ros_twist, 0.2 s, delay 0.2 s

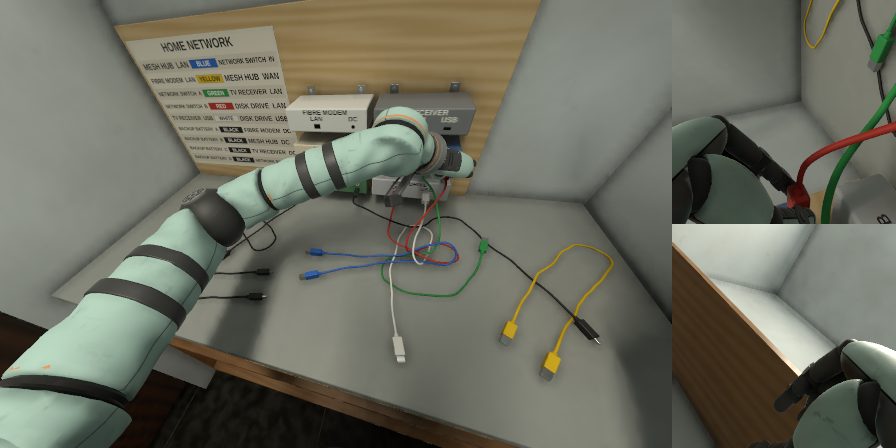R 541 -207 527, 92 38 9, -26 42 87, 16, tips 13 20 105, 12 60 105, 5 36 62. L 678 -59 147, 75 -1 -66, -3 100 -5, 4, tips 12 -27 105, 13 -50 106, 6 -38 55. Base. Head 17 27. Camera 247 25 414, 66 26 -70, 27 -96 -9

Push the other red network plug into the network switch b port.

right_twist: {linear: {x: -0.002, y: -0.001, z: 0.001}, angular: {x: 0.00, y: 0.00, z: 0.00}}
right_gripper: {position: 0.016}
right_thumb: {thumb_x: 0.000, thumb_y: 0.000, thumb_z: 0.000}
right_index: {index_x: 0.000, index_y: 0.000, index_z: 0.000}
right_middle: {middle_x: 0.000, middle_y: 0.000, middle_z: 0.000}
left_twist: {linear: {x: 0.009, y: 0.002, z: -0.003}, angular: {x: 0.00, y: 0.00, z: 0.00}}
left_gripper: {position: 0.000}
left_thumb: {thumb_x: -0.008, thumb_y: -0.003, thumb_z: 0.000}
left_index: {index_x: 0.005, index_y: 0.006, index_z: -0.004}
left_middle: {middle_x: 0.000, middle_y: 0.000, middle_z: 0.000}
cmd_vel: {linear: {x: 0.000, y: 0.000}, angular: {z: 0.00}}
head: {pan: 0.00, tilt: 0.00}
